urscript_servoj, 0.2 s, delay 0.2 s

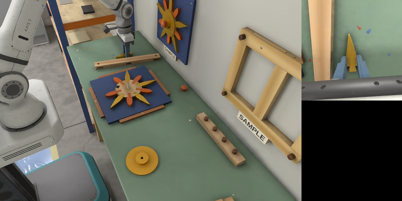R joints -18 35 100 0 45 -157, 581 171 17, -1 0 -100, 7 100 0, 22. Torso joints 449. Camera 192 -730 639, 36 61 -70, 86 -51 0
servoj([-0.3203, 0.6055, 1.7499, -0.0031, 0.7926, -2.7455])
rq_move(205)
set_torso([0.449])

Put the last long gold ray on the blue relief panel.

servoj([-0.3211, 0.5905, 1.7452, -0.0030, 0.8121, -2.7447])
rq_move(255)
